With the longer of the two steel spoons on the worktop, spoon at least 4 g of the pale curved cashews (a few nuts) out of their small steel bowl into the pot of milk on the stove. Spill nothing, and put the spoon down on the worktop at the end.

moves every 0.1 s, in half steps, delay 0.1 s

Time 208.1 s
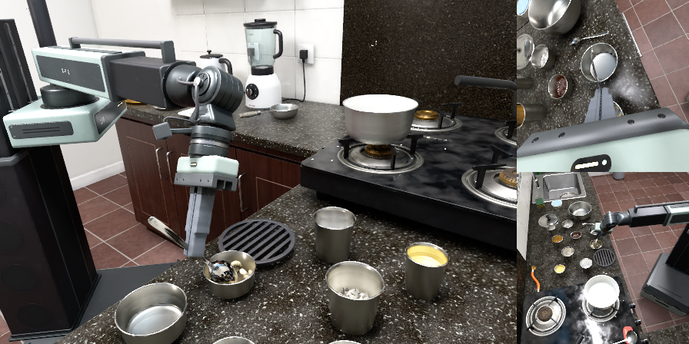C524 R470588365483585450432526568002e464531416

hold
hold
hold
hold
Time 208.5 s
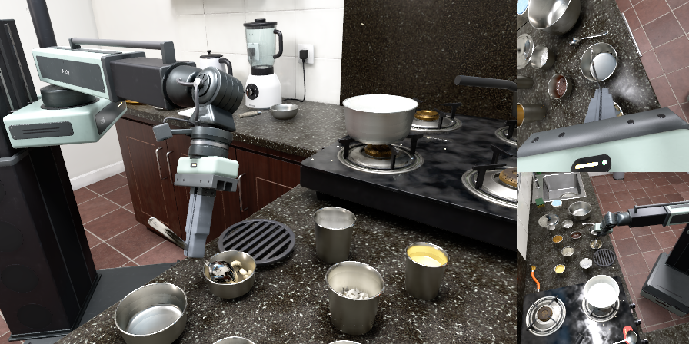C524 R470589365483585450432526568002e464532416

hold
hold
hold
R502500504
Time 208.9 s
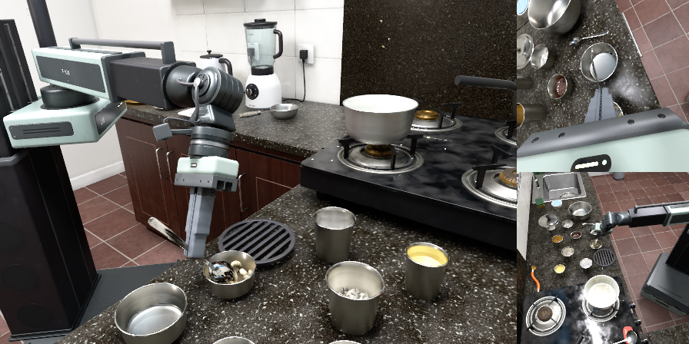C524 R470589365483585450432526568002e464532416

R505500507
R506500510501500503500
R506500510
R504500509
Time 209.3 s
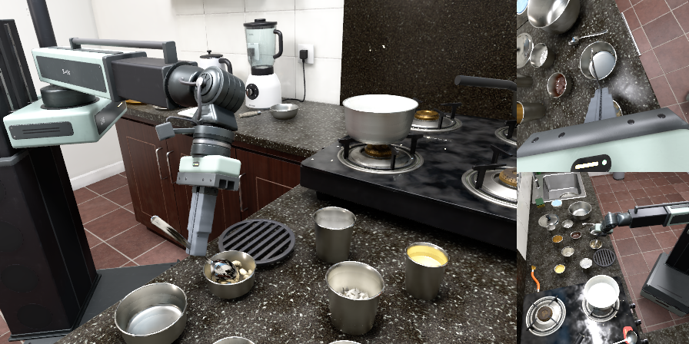C524 R471589367482585450432526568002e465532417

R504500509
R504500509
R504500509
R502500508
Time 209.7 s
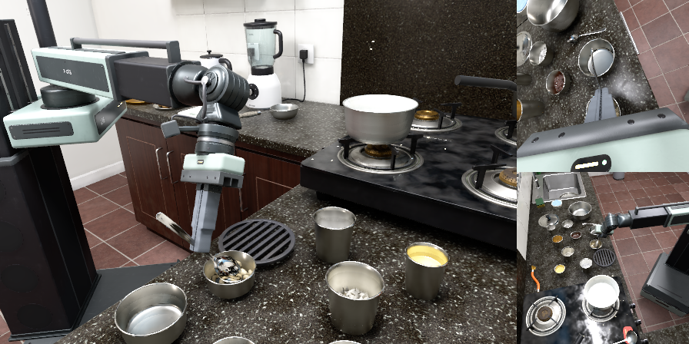C524 R472589369482585450431525568002e466532419

R503500506501500498500
R505502507
R504502509499500497500
R502500508499500497500
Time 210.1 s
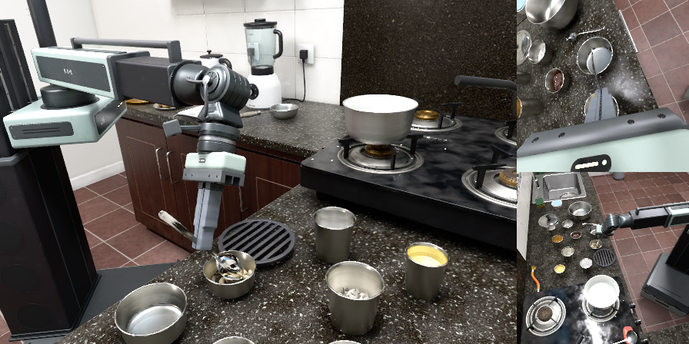C524 R472589370482585451432525568002e466532420

R502500508500500496500
R502502508500502496500
R500504507501502494500
R497506505503502490500
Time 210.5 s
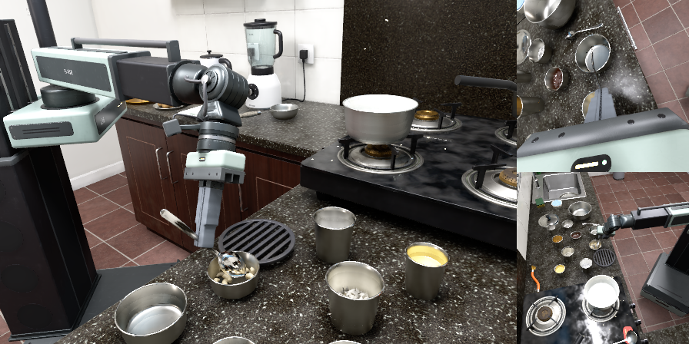C524 R473589372484585450433528569002e465532422

R492508502505504484500
R492510502505506480500
R492508502505506480500
R490510501508506482500
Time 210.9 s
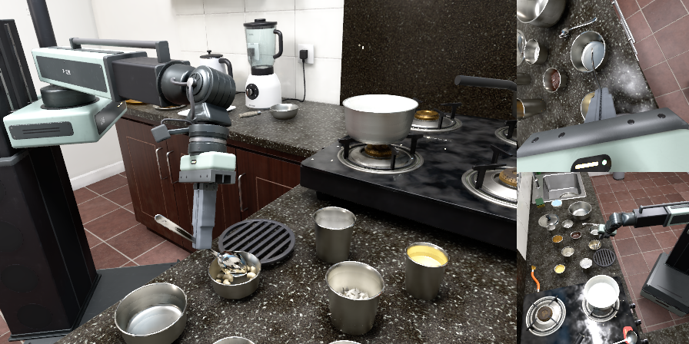C524 R472591373492588453439533572002e459532422

R491510499510506483500
R492510498510506483500
R493508500510506483500
R493508500512506484500
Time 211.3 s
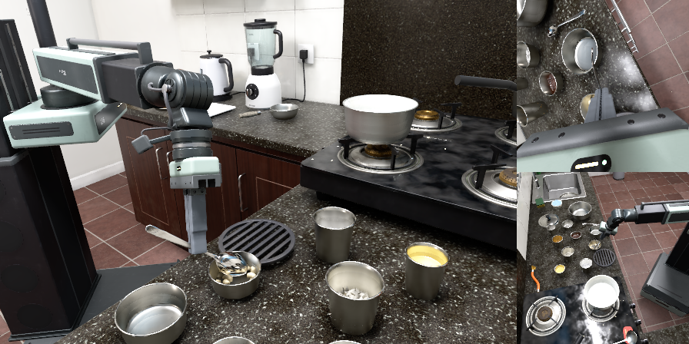C524 R470593373503591458447537577002e451532419

R496508500513506485500
R497508501515506486500
R497508501514506487500
R497506501514504487500
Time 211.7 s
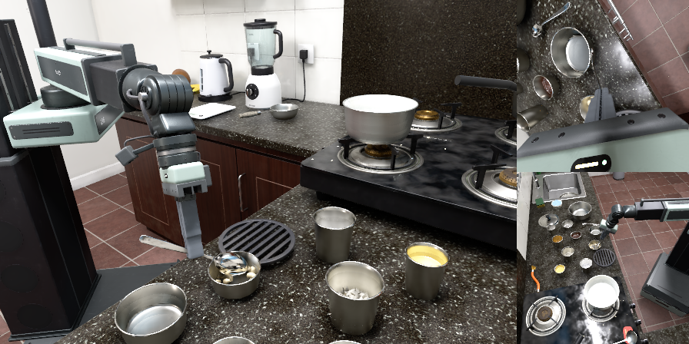C524 R469595373512594467455535582002e445532414

R498506499516504488500
R498506499515504490500
R498504499516502493500
R498504499517500494500
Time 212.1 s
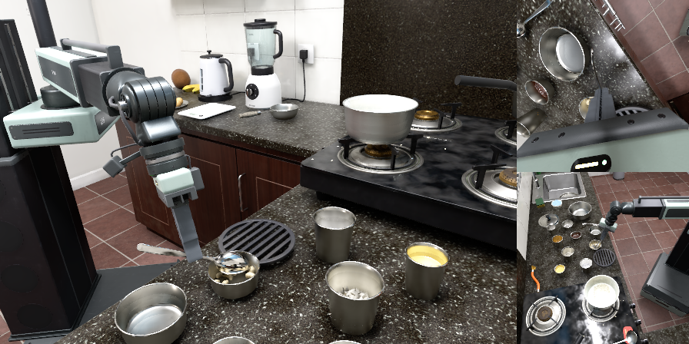C524 R468596373520595477461529587002e440532408

R500504496517498494500
R500504496516496496500
R501502494517496498500
R500500496512496500500
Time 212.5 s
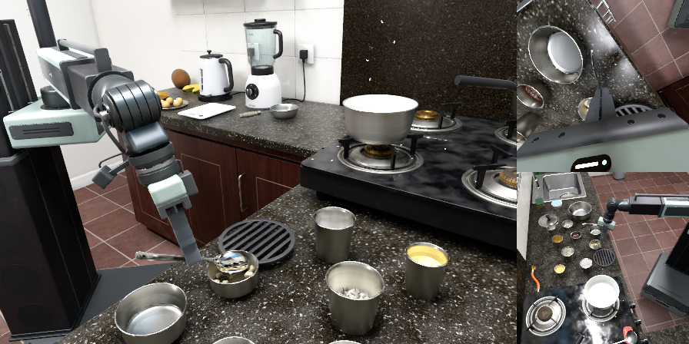C524 R468597372524597490461519590002e438532400

hold
R499500502500500500500
hold
hold
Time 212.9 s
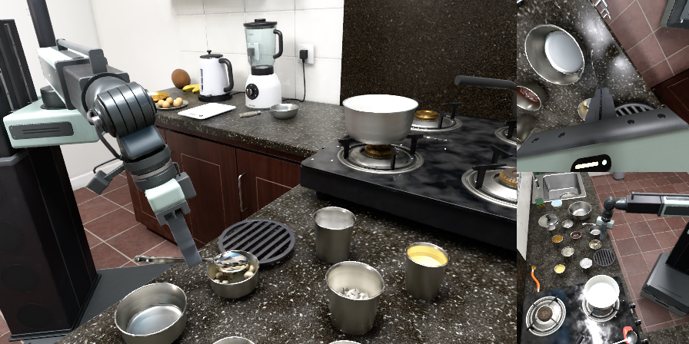C524 R468597372525597495460514590002e438532396

hold
hold
hold
hold
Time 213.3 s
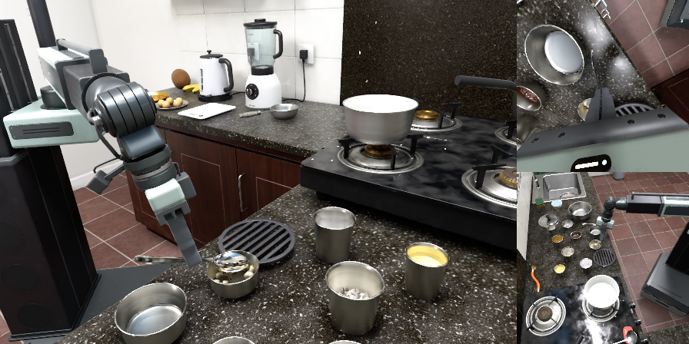C524 R468597372525597495460515590002e438532396

hold
hold
hold
hold
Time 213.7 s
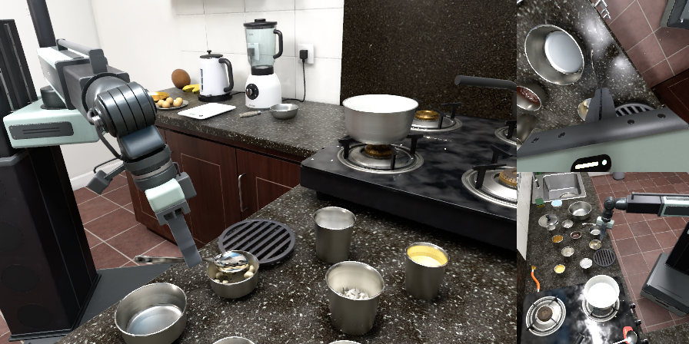C524 R468597372525597495460515590002e438532396

hold
hold
hold
hold
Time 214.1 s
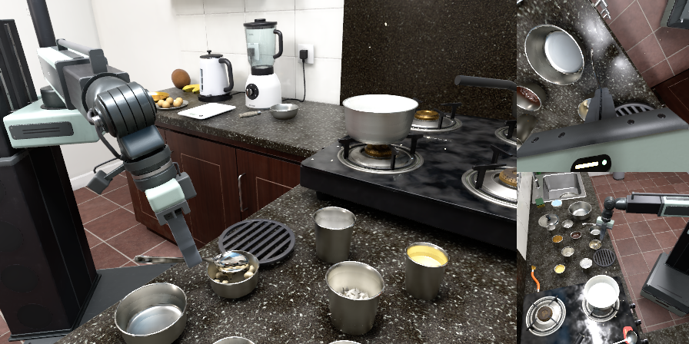C524 R468597372525597495460515590002e438532396

hold
hold
hold
hold
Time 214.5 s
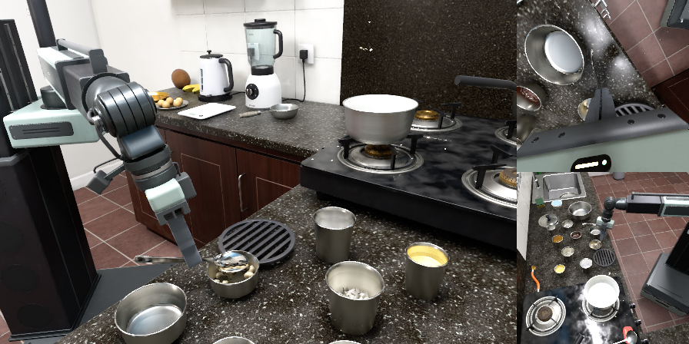C524 R468597372525597495460515590002e438532396

hold
hold
hold
hold
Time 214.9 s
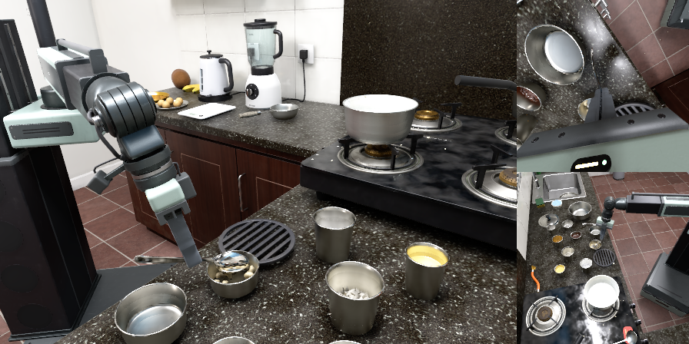C524 R468597372525597495460515590002e438532396

hold
hold
hold
hold
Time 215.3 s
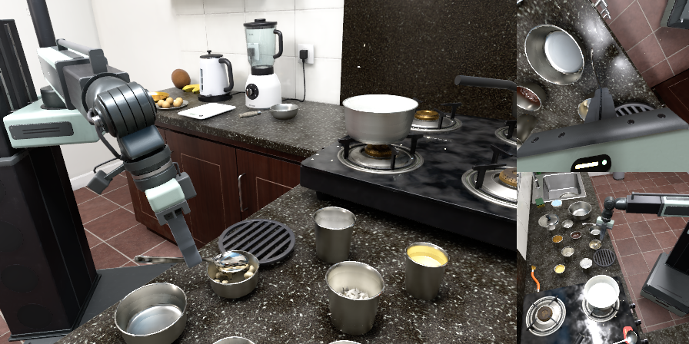C524 R468597372525597495460515590002e438532396

hold
hold
hold
hold
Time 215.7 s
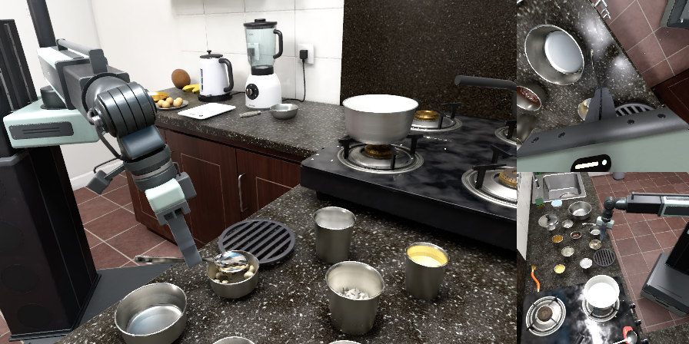C524 R468597372525597495460515590002e438532396

hold
hold
hold
hold
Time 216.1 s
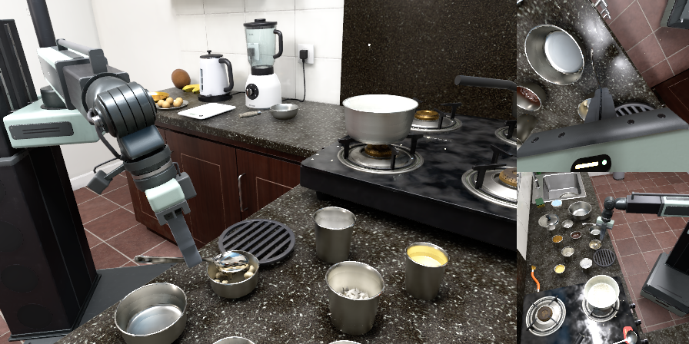C524 R468597372525597495460515590002e438532396

hold
hold
hold
hold
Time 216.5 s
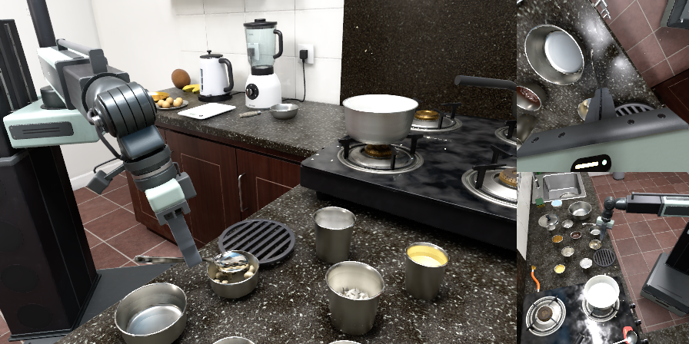C524 R468597372525597495460515590002e438532396

hold
hold
hold
hold
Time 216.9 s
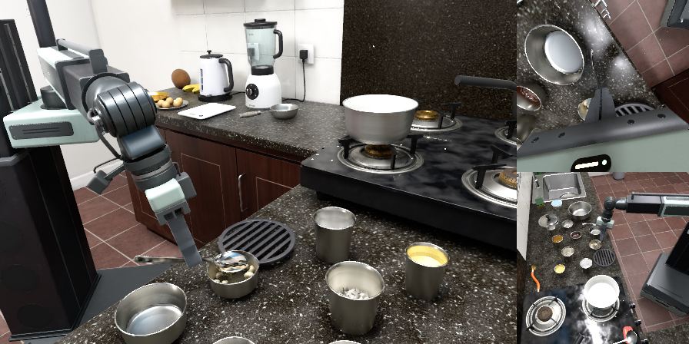C524 R468597372525597495460515590002e438532396

hold
hold
hold
hold
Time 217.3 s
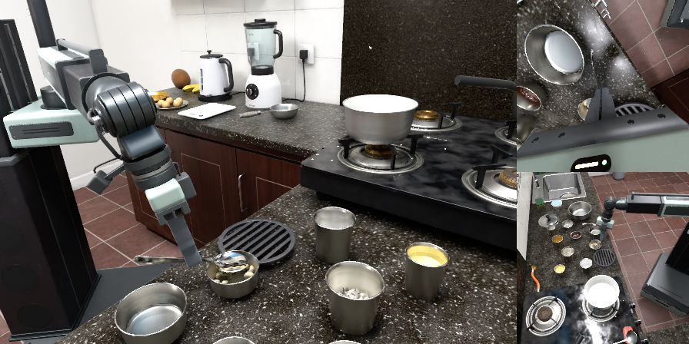C524 R468597372525597495460515590002e438532396

hold
hold
hold
hold
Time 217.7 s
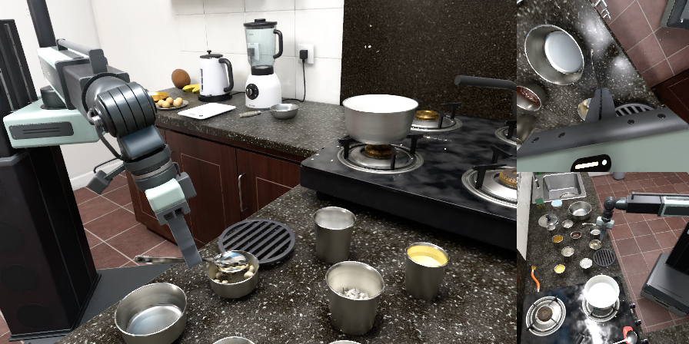C524 R468597372525597495460515590002e438532396

hold
hold
hold
hold
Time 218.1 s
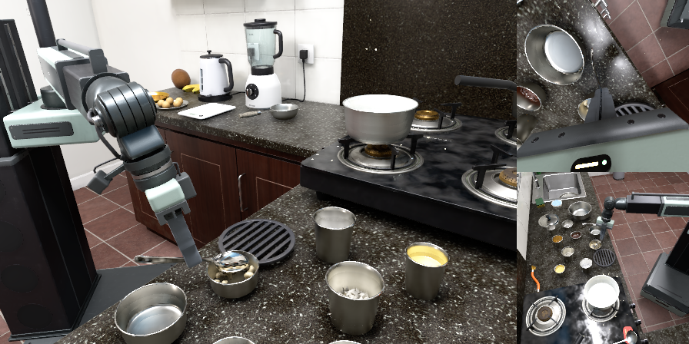C524 R468597372525597495460515590002e438532396

hold
hold
hold
hold
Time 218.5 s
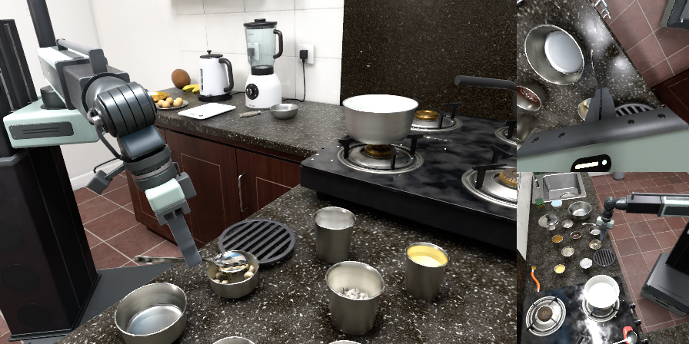C524 R468597372525597495460515590002e438532396

hold
hold
hold
hold
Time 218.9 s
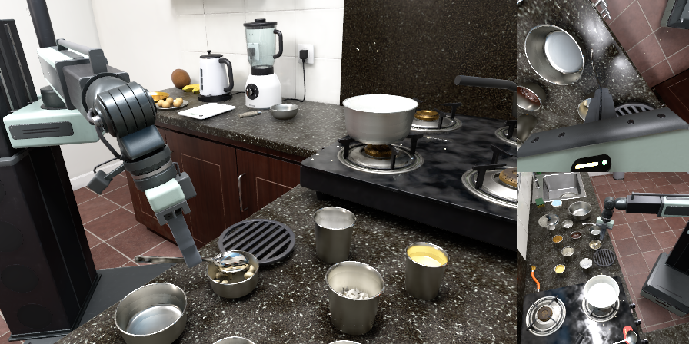C524 R468597372525597495460515590002e438532396

R501498498
R500486500e500486500
R500470500e500470500
R500454500e497460501
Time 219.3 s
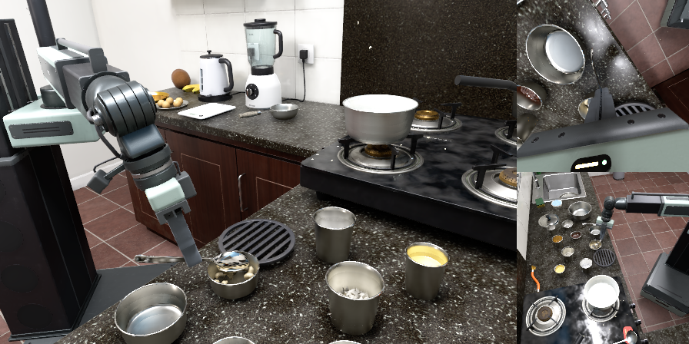C524 R468596371525597495460515590002e438531396

R500446500e495456501
R500442500e494456503
R500442500e495456501
R500444500e497456501
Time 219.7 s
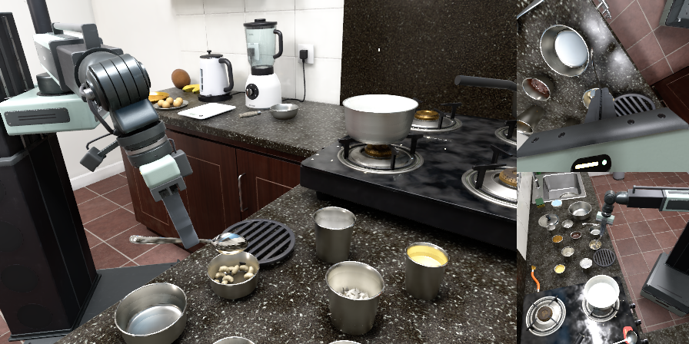C524 R468586372526596495460515590002e437521396

R500446500e499458502
R500450500e502458501
R500460500e507458500
R500476500e504476500
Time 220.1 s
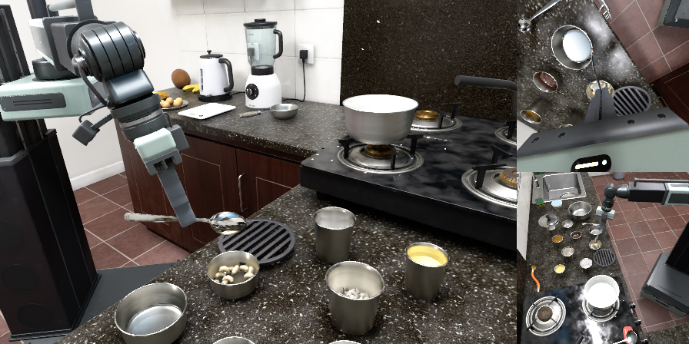C524 R468576372526597495460515590002e437511396

hold
R500502500
hold
hold
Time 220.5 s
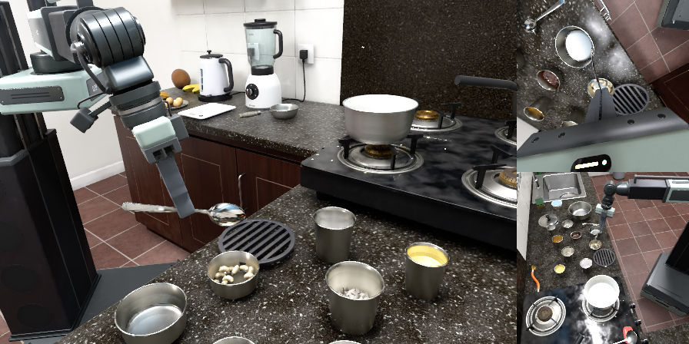C524 R468573371524597495460515590002e438508396

hold
hold
hold
hold
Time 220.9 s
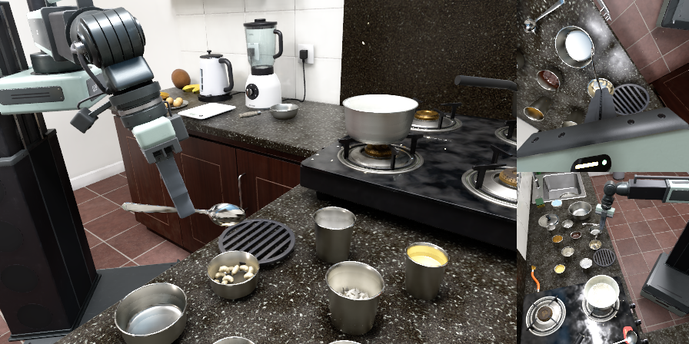C524 R468573371525597495460515590002e438508396

hold
hold
hold
hold
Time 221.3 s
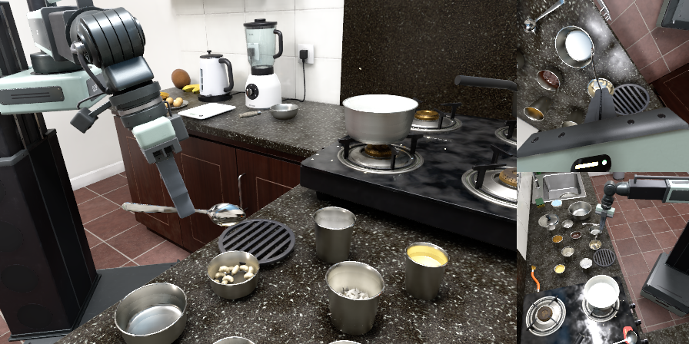C524 R468573371525597495460515590002e438508396

hold
hold
hold
hold
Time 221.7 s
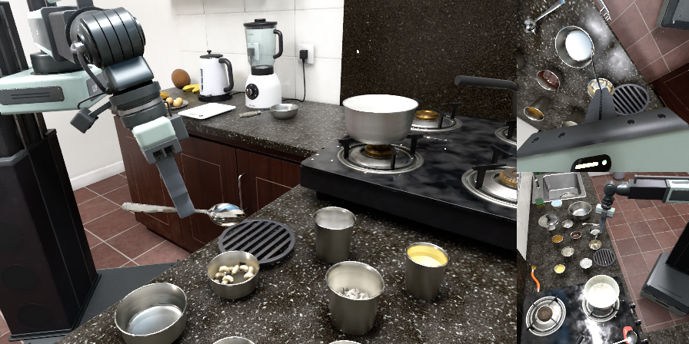C524 R468573371525597495460515590002e438508396

hold
hold
hold
hold
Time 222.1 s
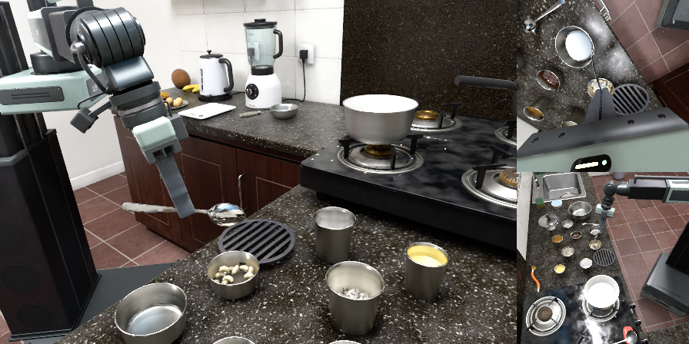C524 R468573371525597495460515590002e438508396

hold
hold
hold
hold
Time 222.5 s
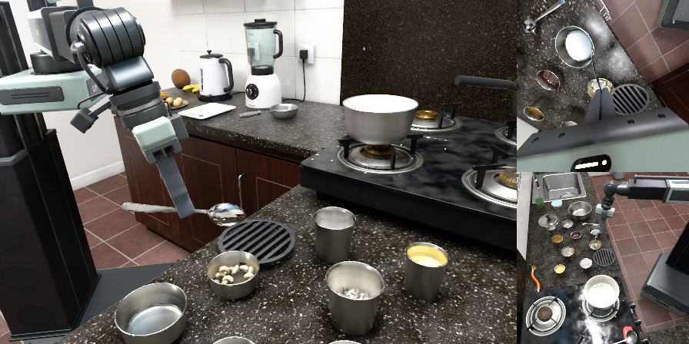C524 R468573371525597495460515590002e438508396

hold
hold
hold
hold
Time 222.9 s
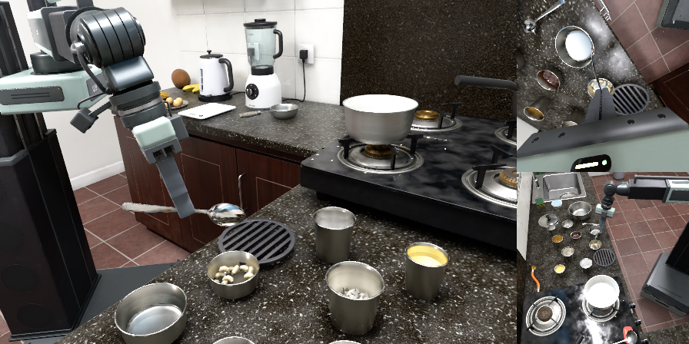C524 R468573371525597495460515590002e438508396

hold
hold
hold
hold
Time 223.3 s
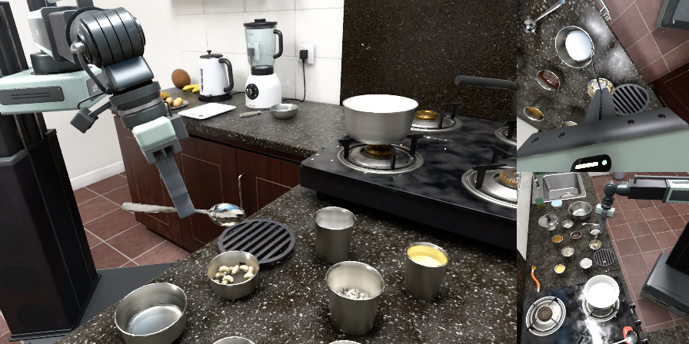C524 R468573371525597495460515590002e438508396

hold
hold
hold
hold
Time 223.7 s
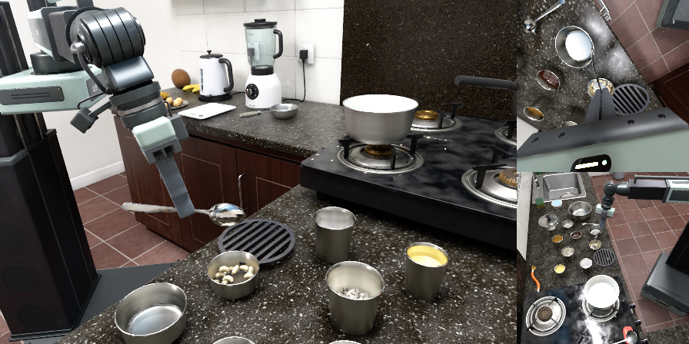C524 R468573371525597495460515590002e438508396

hold
hold
hold
hold
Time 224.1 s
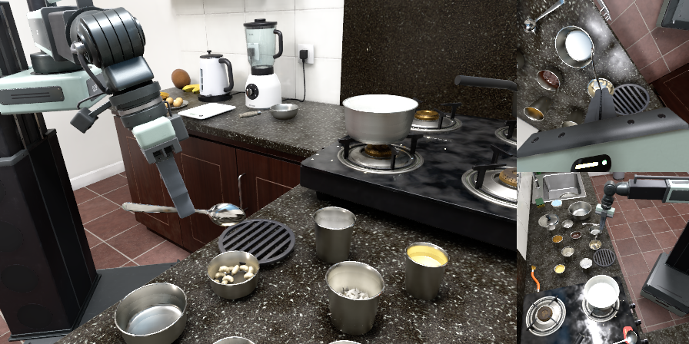C524 R468573371525597495460515590002e438508396

hold
hold
hold
hold
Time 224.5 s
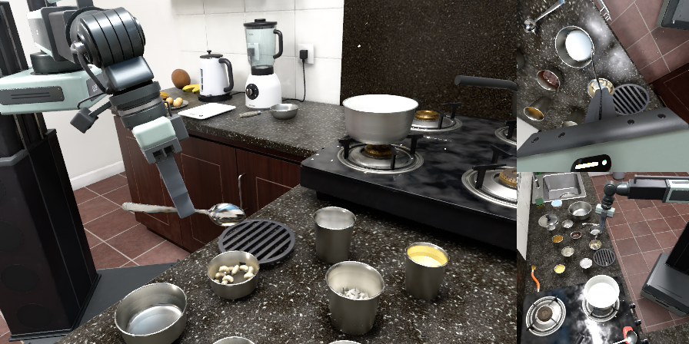C524 R468573371525597495460515590002e438508396

hold
hold
hold
hold
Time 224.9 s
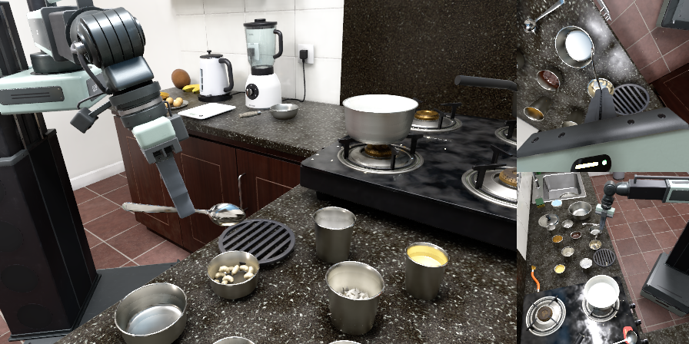C524 R468573371525597495460515590002e438508396

hold
hold
hold
hold
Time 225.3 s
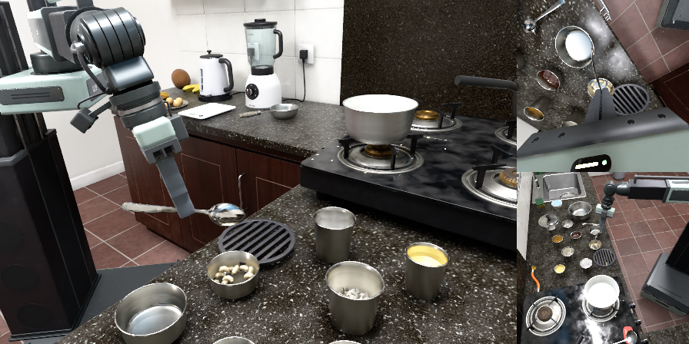C524 R468573371525597495460515590002e438508396

hold
hold
hold
hold
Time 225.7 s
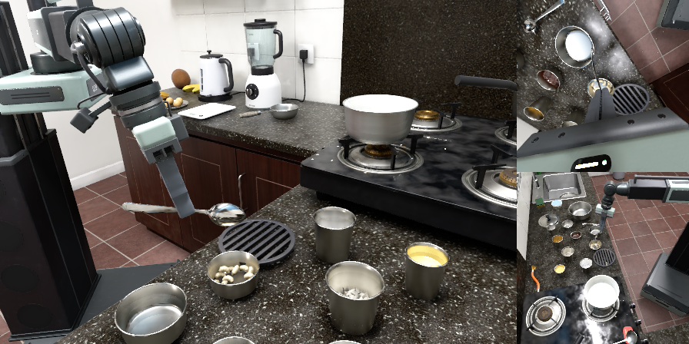C524 R468573371525597495460515590002e438508396

hold
hold
hold
hold
